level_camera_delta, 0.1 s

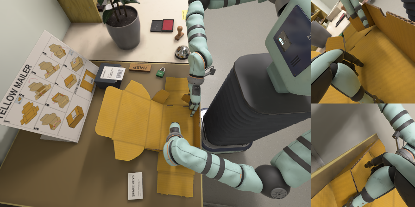R 111 623 289, -21 98 -4, 2 -4 -100, 62, tips 12 -12 103, 13 89 104, 5 36 63. L 39 668 172, -1 100 3, 7 3 -100, 56, tips 13 10 102, 13 -80 106, 5 -37 62. Base. Camera 680, -6 90 44, 100 7 0

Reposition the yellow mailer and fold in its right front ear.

R482506476497508489498t500501501i500499500m500500500 L500510500497500499485t501496501i501503500m500500500 B500500500
